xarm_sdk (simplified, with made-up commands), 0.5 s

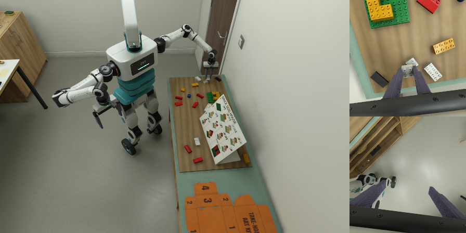R 303 -402 333, 0 0 -100, 0 -100 0, 128. L 304 619 69, 0 0 -100, -68 -73 0, 30. Base. Camera 1096 -690 1336, -42 46 -78, 71 70 3
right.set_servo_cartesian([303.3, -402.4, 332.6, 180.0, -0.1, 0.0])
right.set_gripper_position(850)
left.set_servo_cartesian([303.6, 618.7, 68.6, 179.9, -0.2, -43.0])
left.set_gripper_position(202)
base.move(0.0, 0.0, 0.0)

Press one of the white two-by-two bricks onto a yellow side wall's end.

right.set_servo_cartesian([303.7, -402.4, 332.5, 180.0, 0.0, 0.0])
left.set_servo_cartesian([422.0, 545.4, 77.3, 179.9, 0.2, -42.9])
left.set_gripper_position(0)
base.move(0.2, 0.0, 0.0)
